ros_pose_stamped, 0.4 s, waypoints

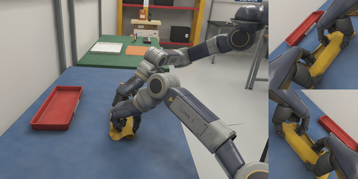R 526 -44 865, -1 12 -99, 91 41 4, 31, tips 18 25 124, 24 74 126, 6 68 124, -10 43 56, -22 42 51. L 523 65 866, 0 -13 -99, -94 35 -5, 31, tips 18 -18 124, 24 -69 125, 6 -61 125, -10 -40 63, -21 -39 57. Base. Camera 490 661 1279, 2 -91 -41, -100 -4 5
right_pose: {position: {x: 0.5259, y: -0.0439, z: 0.8653}, orientation: {x: -0.539, y: -0.840, z: -0.049, w: 0.035}}
right_gripper: {position: 0.0311}
right_thumb: {thumb_x: 0.0183, thumb_y: 0.0251, thumb_z: 0.1240}
right_index: {index_x: 0.0240, index_y: 0.0740, index_z: 0.1257}
right_middle: {middle_x: 0.0063, middle_y: 0.0684, middle_z: 0.1240}
right_ring: {ring_x: -0.0100, ring_y: 0.0429, ring_z: 0.0559}
right_little: {little_x: -0.0222, little_y: 0.0417, little_z: 0.0509}
left_pose: {position: {x: 0.5228, y: 0.0647, z: 0.8659}, orientation: {x: 0.568, y: -0.821, z: 0.054, w: 0.036}}
left_gripper: {position: 0.0315}
left_thumb: {thumb_x: 0.0178, thumb_y: -0.0182, thumb_z: 0.1245}
left_index: {index_x: 0.0236, index_y: -0.0687, index_z: 0.1251}
left_middle: {middle_x: 0.0060, middle_y: -0.0606, middle_z: 0.1252}
left_ring: {ring_x: -0.0096, ring_y: -0.0402, ring_z: 0.0627}
left_little: {little_x: -0.0214, little_y: -0.0393, little_z: 0.0566}
base: {forward: 0.0000, left: 0.0000, turn_left: 0.000}

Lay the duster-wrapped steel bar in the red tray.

right_pose: {position: {x: 0.5260, y: -0.0439, z: 0.8937}, orientation: {x: -0.537, y: -0.841, z: -0.049, w: 0.035}}
right_gripper: {position: 0.0139}
right_thumb: {thumb_x: 0.0176, thumb_y: 0.0495, thumb_z: 0.1159}
right_index: {index_x: 0.0227, index_y: 0.0570, index_z: 0.1219}
right_middle: {middle_x: 0.0057, middle_y: 0.0594, middle_z: 0.1214}
right_ring: {ring_x: -0.0101, ring_y: 0.0431, ring_z: 0.0557}
right_little: {little_x: -0.0215, little_y: 0.0419, little_z: 0.0516}
left_pose: {position: {x: 0.5229, y: 0.0649, z: 0.8929}, orientation: {x: 0.566, y: -0.822, z: 0.055, w: 0.036}}
left_gripper: {position: 0.0147}
left_thumb: {thumb_x: 0.0178, thumb_y: -0.0472, thumb_z: 0.1175}
left_index: {index_x: 0.0216, index_y: -0.0546, index_z: 0.1213}
left_middle: {middle_x: 0.0050, middle_y: -0.0476, middle_z: 0.1202}
left_ring: {ring_x: -0.0095, ring_y: -0.0403, ring_z: 0.0580}
left_little: {little_x: -0.0209, little_y: -0.0401, little_z: 0.0532}
base: {forward: 0.0000, left: -0.0001, turn_left: 0.000}
